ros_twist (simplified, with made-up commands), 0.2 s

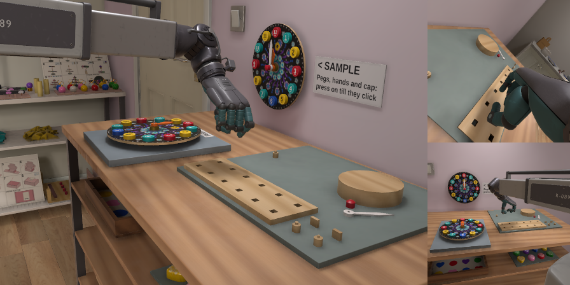R 718 18 91, -1 -1 -100, 7 -100 1, 11, tips 18 27 104, 18 69 105, 6 36 87, -9 31 78, -18 33 70. Base. Camera 137 -738 350, 55 79 -27, 82 -57 2

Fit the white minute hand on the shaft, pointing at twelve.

twist: {linear: {x: 0.030, y: -0.258, z: -0.017}, angular: {x: -0.02, y: -0.03, z: -0.28}}
gripper: {position: 0.011}
thumb: {thumb_x: 0.000, thumb_y: 0.000, thumb_z: 0.000}
index: {index_x: 0.000, index_y: 0.000, index_z: 0.000}
middle: {middle_x: 0.000, middle_y: 0.000, middle_z: 0.000}
ring: {ring_x: 0.000, ring_y: 0.000, ring_z: 0.000}
little: {little_x: 0.000, little_y: 0.000, little_z: 0.000}
cmd_vel: {linear: {x: 0.000, y: 0.000}, angular: {z: 0.00}}
